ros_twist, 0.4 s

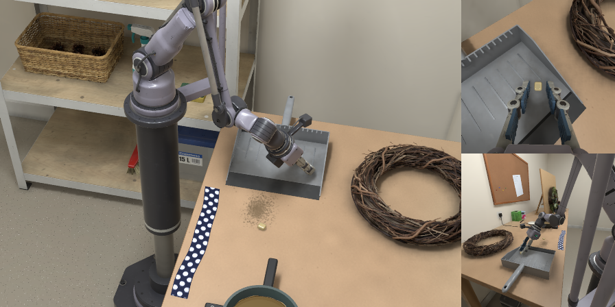R 346 244 29, -3 61 -79, 100 5 0, 32. Camera 1286 -641 1231, -60 42 -68, 55 83 3

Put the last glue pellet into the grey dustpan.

twist: {linear: {x: 0.011, y: -0.031, z: 0.031}, angular: {x: 0.00, y: 0.00, z: 0.00}}
gripper: {position: 0.032}
